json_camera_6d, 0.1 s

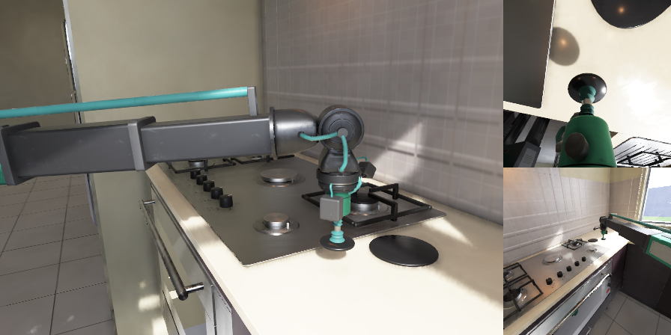R 143 125 627, 4 97 26, 85 10 -51, 0. Camera 336, -4 -97 -25
{"arm": {"position": [0.143, 0.125, 0.627], "rotation": [0.517, -0.240, 0.822, 0.855, 0.098, -0.510], "gripper": 0.000}}

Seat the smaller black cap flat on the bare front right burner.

{"arm": {"position": [0.125, 0.089, 0.652], "rotation": [0.486, -0.242, 0.840, 0.873, 0.090, -0.479], "gripper": 0.000}}
